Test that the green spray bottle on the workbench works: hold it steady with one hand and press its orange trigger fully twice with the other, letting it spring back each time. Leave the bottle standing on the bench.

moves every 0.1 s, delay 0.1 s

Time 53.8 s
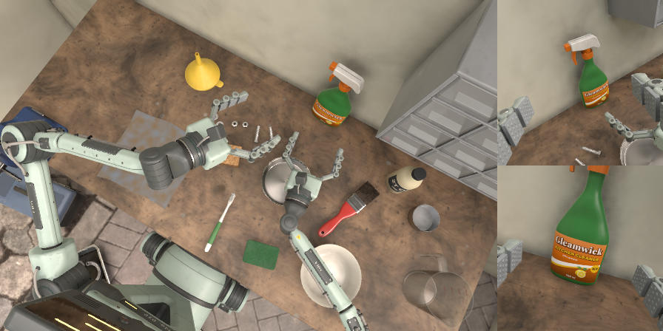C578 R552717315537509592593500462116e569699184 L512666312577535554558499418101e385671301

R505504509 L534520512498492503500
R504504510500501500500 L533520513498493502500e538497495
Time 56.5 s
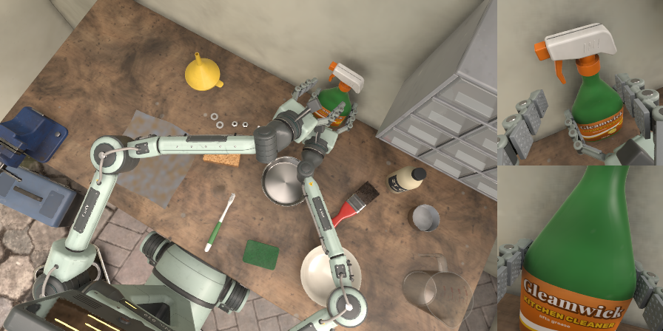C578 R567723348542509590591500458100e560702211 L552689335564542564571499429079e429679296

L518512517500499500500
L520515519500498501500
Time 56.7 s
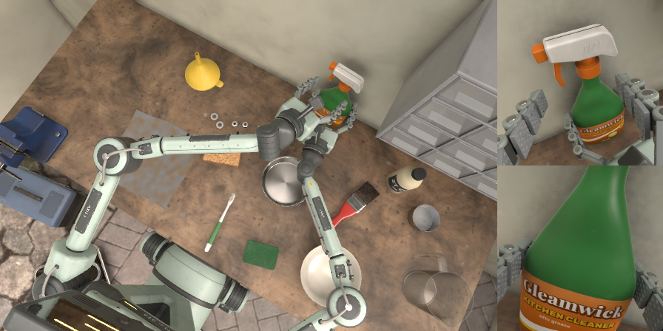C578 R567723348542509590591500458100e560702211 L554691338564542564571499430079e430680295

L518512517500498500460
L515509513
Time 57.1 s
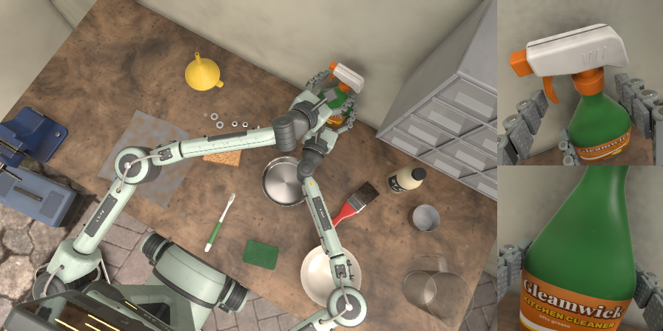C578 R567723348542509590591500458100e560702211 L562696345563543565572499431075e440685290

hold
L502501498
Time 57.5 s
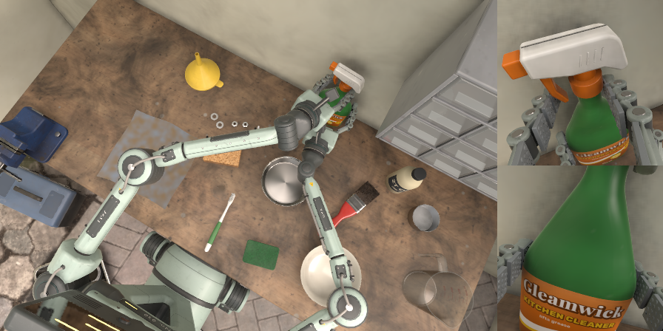C578 R567723348541509591591500459100e560702210 L563696345563542565572499430050e442686290

R500501500
hold
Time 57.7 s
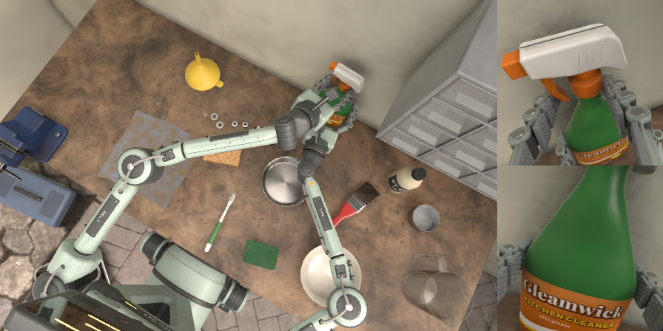C578 R567723348541509591591500459100e560702210 L563696345564542565572499430049e441686290

hold
L500500501501499501525
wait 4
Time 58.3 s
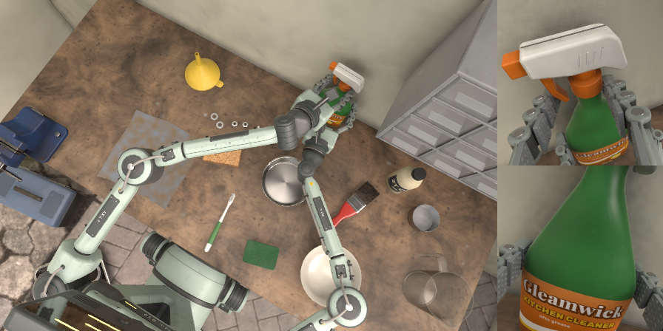C578 R568723348541509591591500458100e560702210 L562696345563542565572499431055e441686290

hold
hold
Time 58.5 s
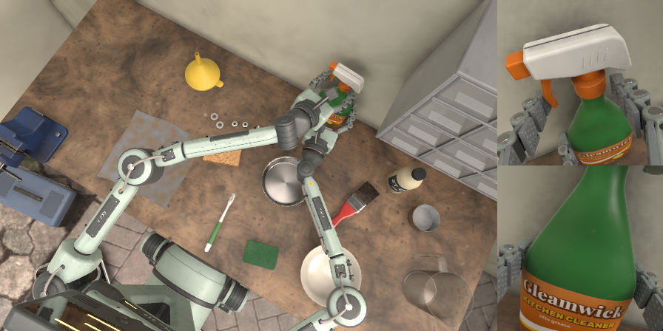C578 R568723348542509590591500458100e560702211 L562696345563542565572499431068e442686290

hold
L500500500500500500464
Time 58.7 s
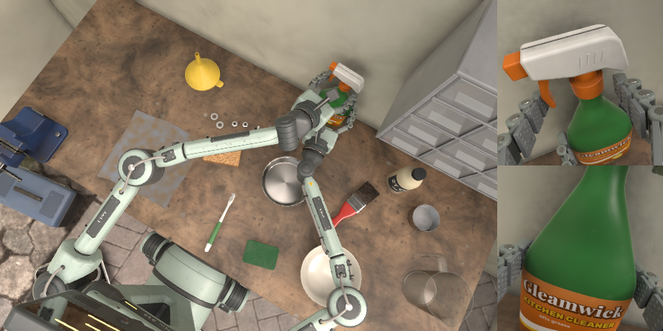C578 R568723348542509590591500458100e560702211 L563696345563542566572500431074e442686289

hold
hold
hold
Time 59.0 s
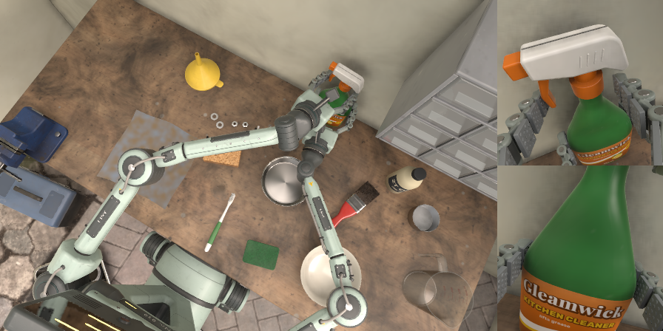C578 R568723348542509590591500458100e560702211 L563696345563542566572500431074e442685289

L501501500
hold
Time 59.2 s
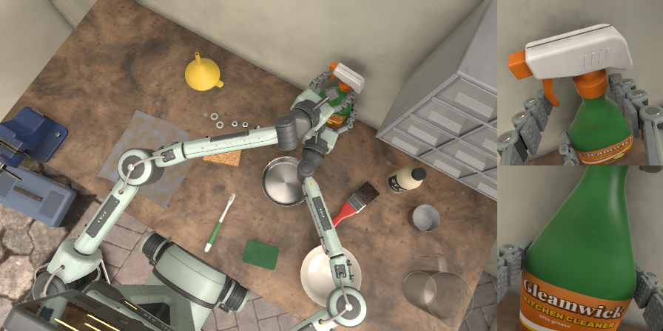C578 R568723348542509590591500458100e560702211 L562696346562542566573500431062e442685290

hold
hold
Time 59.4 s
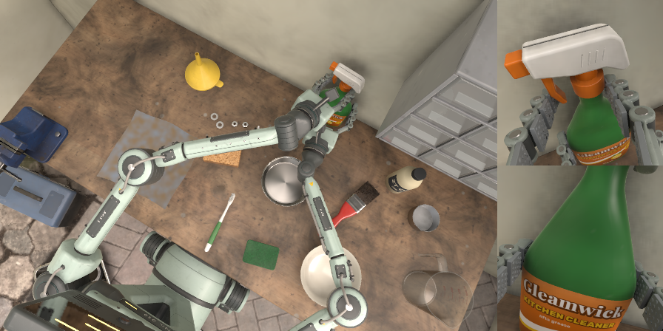C578 R568723348541509591591500459100e560702210 L563696345563542565572499431051e442686290

hold
hold
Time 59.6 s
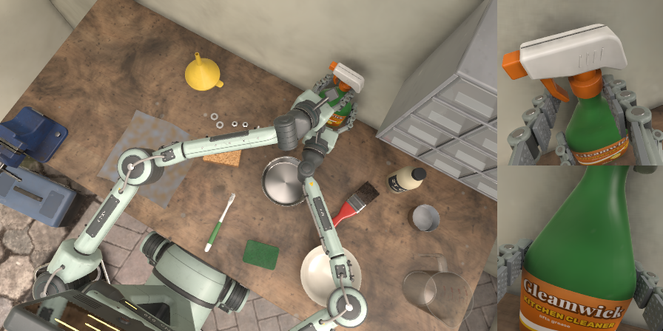C578 R567723348541509591591500459100e560702210 L563696345564542565572499430049e441686290

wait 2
L499500501501499501529
hold
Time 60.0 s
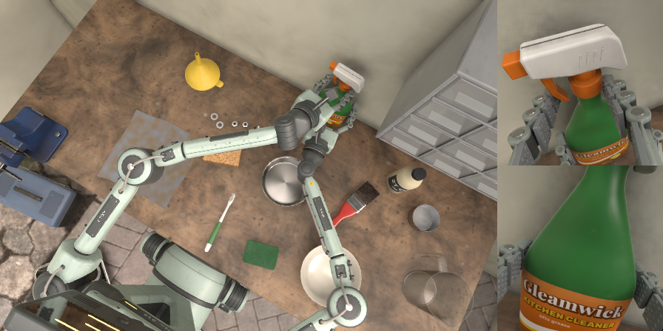C578 R567723348541509591591500459100e560702211 L563696345564542565572498430049e441686290

hold
hold
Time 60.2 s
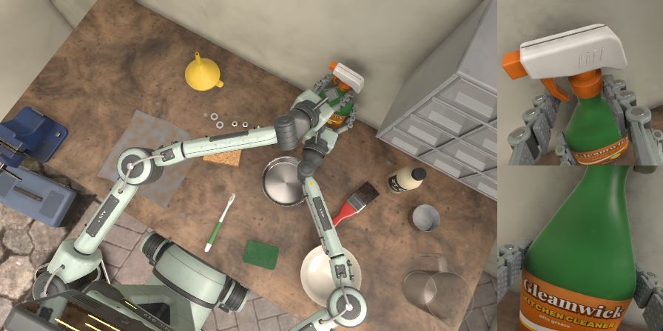C578 R567723348541509591591500459100e560702211 L563696345564542565572498430049e441686290

L501500500
hold
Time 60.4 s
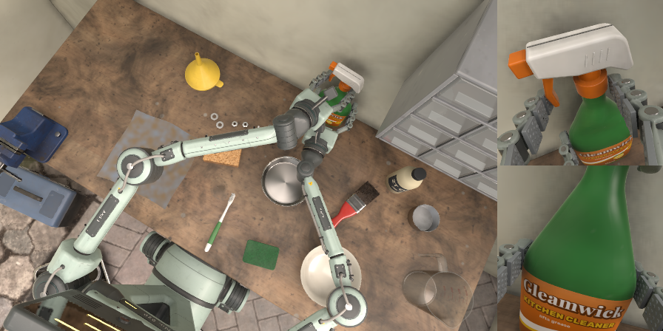C578 R567723348542509590591500458100e560702211 L562696345563542565572499431068e441686290

hold
hold
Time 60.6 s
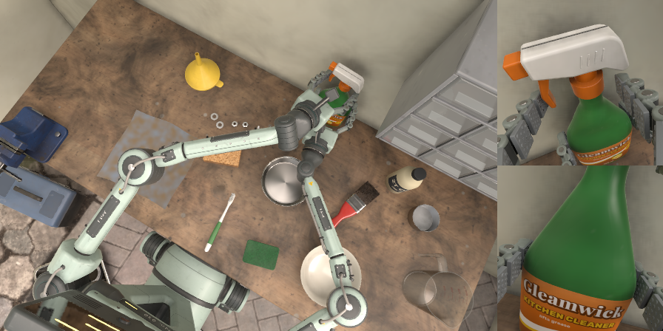C578 R567723348542509590591500458100e560702211 L563696345563542566572500431079e442686290

R500501500500500500516 L497498498
L491495493
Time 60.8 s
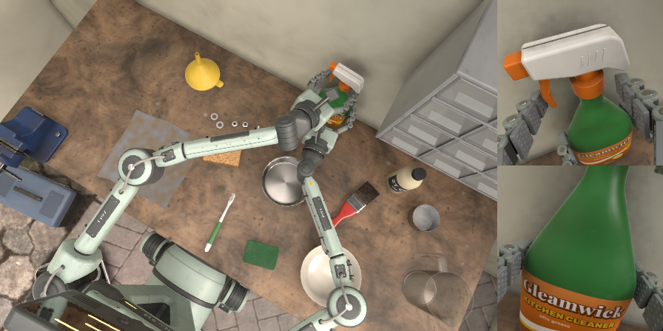C578 R567723348542509590591500458100e560702211 L562696345563542566572500431078e442686290

L483490487
L478486479e475483510
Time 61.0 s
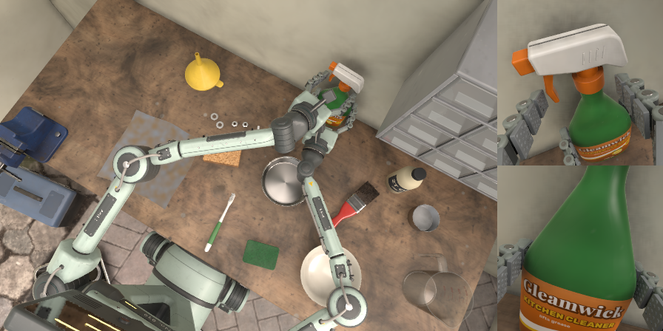C578 R567723348542509590591500458100e560702211 L560695343563542566572500431079e439685291

R499500499 L475483474
R498498496 L473481471
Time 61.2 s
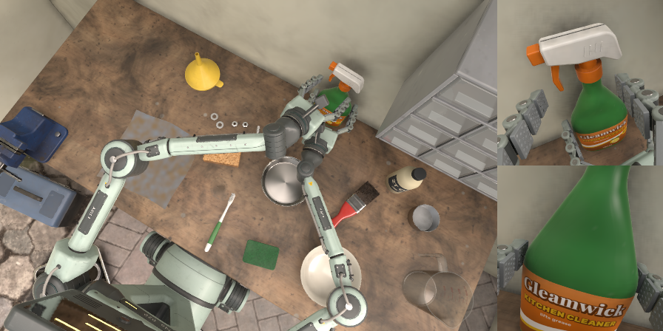C578 R567723348542509591591500458113e560702211 L554691338563542566572500431079e434681293

R495497487 L474482472
R490497475 L478485477
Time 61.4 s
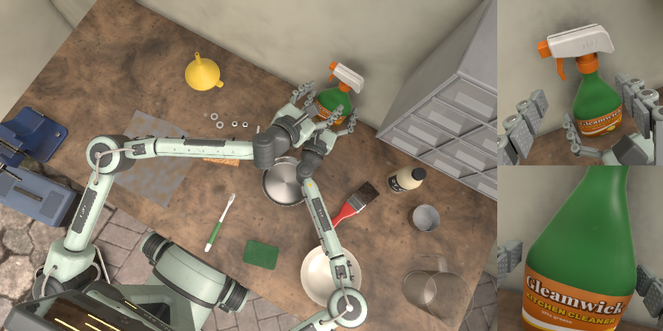C578 R567723346542509590591500458116e560702210 L548687331563541566572500431078e427677295

R485496465 L483489482
R481495458 L488492486
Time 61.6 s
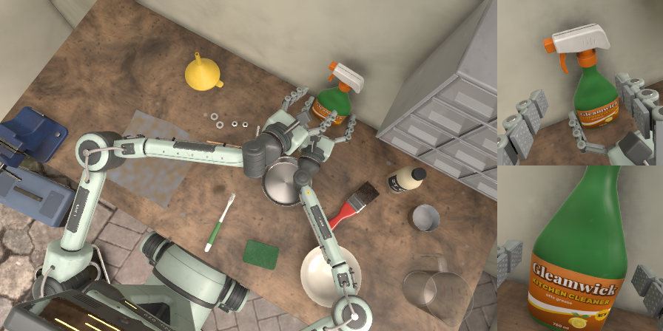C578 R564722340542509590591500458116e562702206 L544684327563542566572500431078e423675296

R481495458e511493470 L493495491
R483496462 L497498496
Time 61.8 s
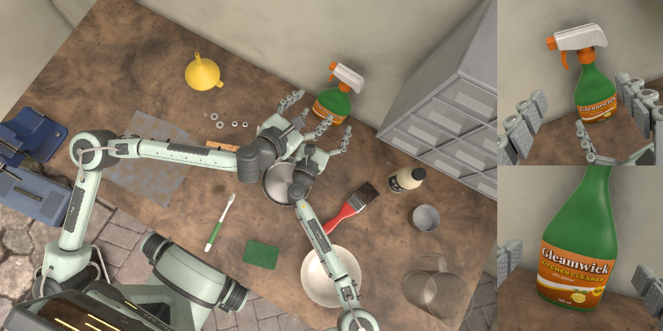C578 R559721330542509591591500458116e565701199 L541682324563542566572500431078e420673297

R488497473
R494499488 L500500501
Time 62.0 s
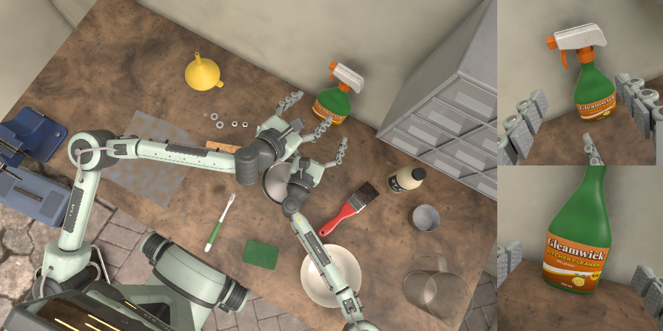C578 R556721322542509591591500458116e567700193 L541682323563542566572500431078e420673296

R499500498
hold
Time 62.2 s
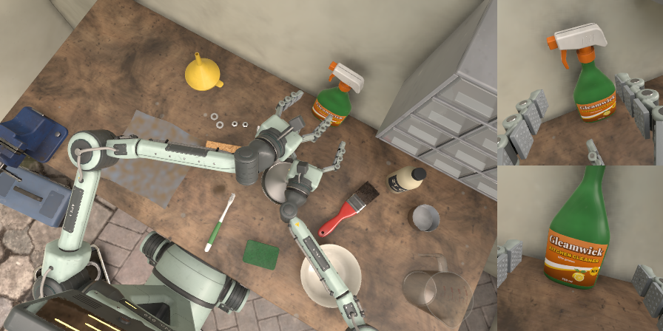C578 R555720321542509590591500458116e568700191 L541682324563542566572500431078e420673296

hold
hold
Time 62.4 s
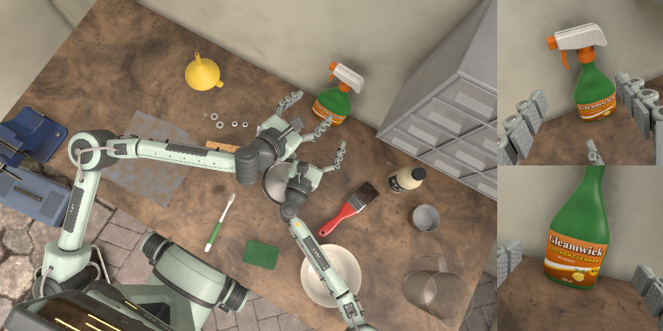C578 R555720321542509590591500458116e568700191 L541682324563542565572500431079e420673296

hold
hold
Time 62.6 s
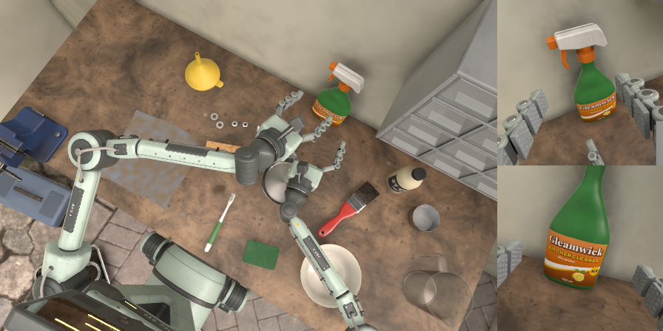C578 R555720321542509590591500458116e568700191 L541682324563542565572500431078e420673296

hold
hold
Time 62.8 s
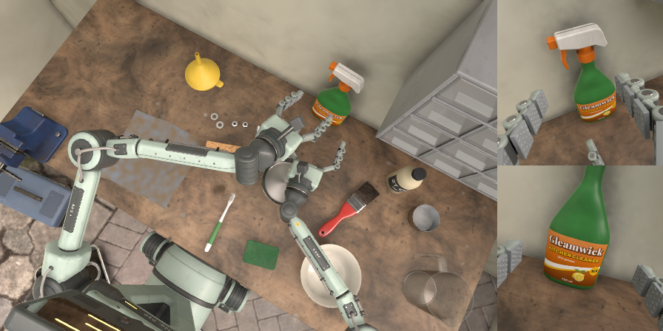C578 R555720321542509590591500458116e568700191 L541682324563542565572500431078e420673296

done
